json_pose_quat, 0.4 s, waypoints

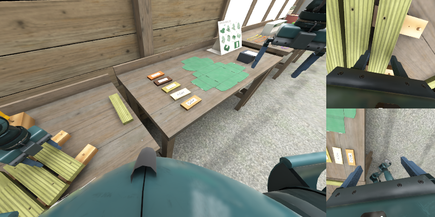R 421 -443 317, 1 1 -100, -64 -77 -1, 110. L 313 411 72, 0 1 -100, 86 -50 0, 60. Base. Camera 108 -10 503, 67 -8 -73, -12 -99 0
{"right": {"position": [0.421, -0.443, 0.317], "rotation": [0.005, -0.941, 0.338, -0.002], "gripper": 0.110}, "left": {"position": [0.313, 0.411, 0.072], "rotation": [0.003, -0.867, -0.499, -0.003], "gripper": 0.060}, "base": [0.000, 0.000, 0.000]}

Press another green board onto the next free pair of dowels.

{"left": {"position": [0.313, 0.410, 0.072], "gripper": 0.030}}
